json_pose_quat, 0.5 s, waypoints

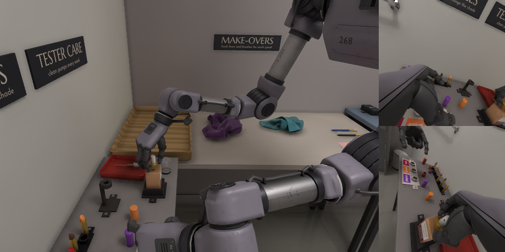R 538 -293 113, 0 -1 -100, 92 39 -1, 34, tips 15 22 124, 23 71 125, 5 71 125, -11 40 66, -27 38 59. L 617 -21 145, -12 -81 -57, -99 15 0, 46, tips 15 -4 124, 24 -88 126, 5 -43 74, -11 -40 66, -27 -38 59. Base. Camera 708 368 574, -37 -82 -43, -91 40 2
{"right": {"position": [0.538, -0.293, 0.113], "rotation": [0.003, 0.553, 0.833, -0.006], "gripper": 0.034, "thumb": [0.015, 0.022, 0.124], "index": [0.023, 0.071, 0.125], "middle": [0.005, 0.071, 0.125], "ring": [-0.011, 0.040, 0.066], "little": [-0.027, 0.038, 0.059]}, "left": {"position": [0.617, -0.021, 0.145], "rotation": [0.350, 0.580, -0.671, 0.301], "gripper": 0.046, "thumb": [0.015, -0.004, 0.124], "index": [0.024, -0.088, 0.126], "middle": [0.005, -0.043, 0.074], "ring": [-0.011, -0.040, 0.066], "little": [-0.027, -0.038, 0.059]}, "base": [0.000, 0.000, 0.000]}

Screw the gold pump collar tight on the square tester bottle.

{"right": {"position": [0.539, -0.294, 0.114], "rotation": [0.000, 0.040, 0.999, -0.002], "index": [0.022, 0.071, 0.126], "ring": [-0.012, 0.040, 0.065]}, "left": {"rotation": [0.346, 0.575, -0.675, 0.305], "gripper": 0.047, "middle": [0.005, -0.043, 0.073]}}
